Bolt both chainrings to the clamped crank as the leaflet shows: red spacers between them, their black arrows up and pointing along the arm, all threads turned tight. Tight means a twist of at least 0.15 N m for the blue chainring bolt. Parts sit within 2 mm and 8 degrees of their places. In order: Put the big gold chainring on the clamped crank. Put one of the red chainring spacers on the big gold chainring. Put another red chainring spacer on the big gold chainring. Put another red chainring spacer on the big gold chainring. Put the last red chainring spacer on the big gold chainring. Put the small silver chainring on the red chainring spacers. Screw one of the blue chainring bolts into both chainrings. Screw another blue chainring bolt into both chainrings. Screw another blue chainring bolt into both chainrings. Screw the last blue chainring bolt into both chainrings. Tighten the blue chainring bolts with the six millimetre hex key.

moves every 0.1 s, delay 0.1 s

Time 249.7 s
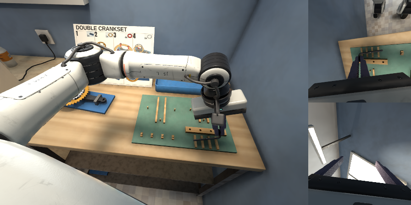C548 R535371306459468585515590541128e560465226 L560608310537593496408537508006e462550326 E522548

hold
L502498500500500494500
L503496500499500488500
L503498500499501486500
L503500500499501486500
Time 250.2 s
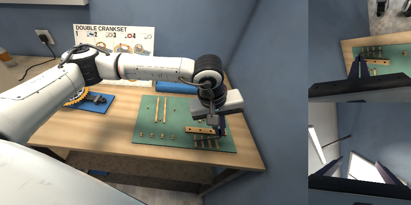C548 R535371306459468585515590541128e559465226 L561607310545589496411545508006e457552326 E522548

L502501499498500486500
L502501499498500487500
L501501500499500487500
L501501500499500487500
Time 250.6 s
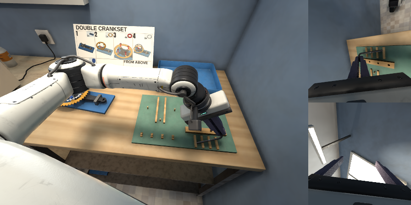C548 R535371306459468585515590541128e560465226 L562607310562578494422563508006e446559325 E522548

L501503500499500492500
L500505500
L498504500
hold
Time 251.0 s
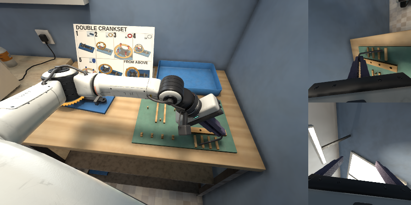C548 R535371306459468585515590541128e560465226 L562609310571570493431572507006e440565324 E522548

L498500500
hold
L499499501
L498498501500500501500
